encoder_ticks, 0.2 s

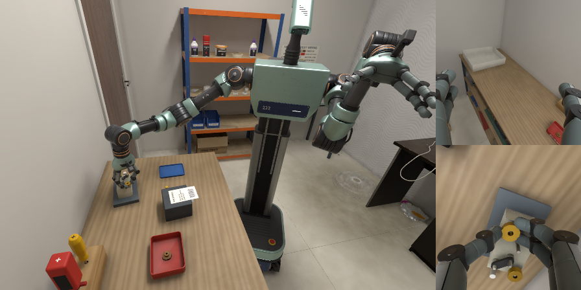R joints 29 49 60 41 -97 11, 483 -624 91, -1 -1 -100, 83 -56 0, 14, tips 0 -15 145, 12 15 146, -12 16 146. L joints 63 -16 113 -2 -104 90, 635 117 606, 92 -24 -31, -21 -97 12, 126, tips 0 75 145, 12 -74 147, -12 -74 147. Torso joints 752. Base. Camera 1101 -140 724, -84 -14 -52, -19 98 5
2373,2606,2727,2514,945,2175,14,0,-15,145,12,15,146,-12,16,146,2767,1868,3328,2028,863,3070,126,0,75,145,12,-74,147,-12,-74,147,752,0,0,2048

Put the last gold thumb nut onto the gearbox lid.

2375,2604,2725,2514,946,2183,0,0,-5,141,12,8,143,-12,8,144,2767,1868,3328,2029,863,3070,126,0,75,145,12,-74,147,-12,-74,147,752,0,0,2048
